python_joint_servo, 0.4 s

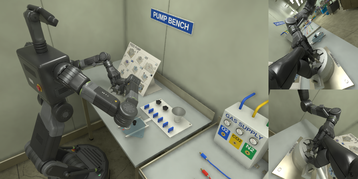R joints 28 66 -41 115 -76 51 129, 361 -190 98, 6 25 -97, 23 94 26, 11, tips 15 30 123, 15 68 125, 6 43 73, -10 41 64, -22 40 58. L joints 45 8 -49 89 77 -77 -47, 382 -110 98, -5 -22 -97, 23 95 -23, 11, tips 15 -29 124, 15 -67 125, 7 -43 73, -10 -40 65, -22 -39 58. Torso joints 390. Base. Camera -375 -1004 910, 60 55 -59, 68 -74 0
right.servo_j([0.496, 1.145, -0.721, 2.006, -1.325, 0.892, 2.248])
right.gripper.move(0.011)
right.move_thumb(0.015, 0.030, 0.123)
right.move_index(0.015, 0.068, 0.125)
right.move_middle(0.006, 0.043, 0.073)
right.move_ring(-0.010, 0.041, 0.064)
right.move_little(-0.022, 0.040, 0.058)
left.servo_j([0.779, 0.140, -0.862, 1.547, 1.347, -1.341, -0.823])
left.gripper.move(0.011)
left.move_thumb(0.015, -0.029, 0.124)
left.move_index(0.015, -0.067, 0.125)
left.move_middle(0.007, -0.043, 0.073)
left.move_ring(-0.010, -0.040, 0.065)
left.move_little(-0.022, -0.039, 0.058)
torso.move(0.390)
base.move(0.000, 0.000, 0.000)

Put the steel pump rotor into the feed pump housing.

right.servo_j([0.497, 1.148, -0.720, 2.005, -1.324, 0.895, 2.247])
right.gripper.move(0.025)
right.move_thumb(0.014, 0.016, 0.126)
right.move_index(0.015, 0.067, 0.125)
right.move_middle(0.006, 0.043, 0.074)
right.move_ring(-0.010, 0.040, 0.066)
right.move_little(-0.021, 0.039, 0.060)
left.servo_j([0.781, 0.140, -0.860, 1.547, 1.349, -1.344, -0.822])
left.gripper.move(0.020)
left.move_thumb(0.015, -0.020, 0.125)
left.move_middle(0.007, -0.043, 0.074)
left.move_ring(-0.010, -0.040, 0.066)
left.move_little(-0.021, -0.039, 0.059)
